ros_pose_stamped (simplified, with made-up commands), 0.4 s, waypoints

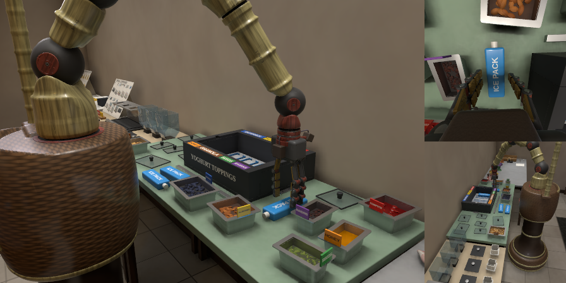R 539 -341 54, 0 0 -100, 0 100 0, 66. Base. Camera -120 -944 491, 53 80 -29, 83 -56 -3
pose: {position: {x: 0.5388, y: -0.3412, z: 0.0539}, orientation: {x: 0.002, y: -1.000, z: 0.000, w: 0.001}}
gripper: {position: 0.0662}
base: {forward: 0.0000, left: 0.0000, turn_left: 0.000}

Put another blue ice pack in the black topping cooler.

pose: {position: {x: 0.5373, y: -0.3400, z: 0.0296}, orientation: {x: 0.002, y: -1.000, z: 0.002, w: -0.002}}
